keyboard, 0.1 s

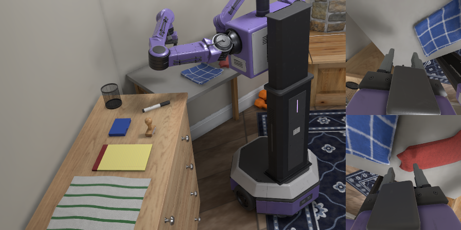R 160 953 1887, 1 100 3, 29 -3 96, 52. L -132 862 1795, -1 100 0, 100 1 -5, 49. Base. Camera 1093, -8 57 82, 99 14 0

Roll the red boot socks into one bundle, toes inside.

R> d1 f10 w1 i1
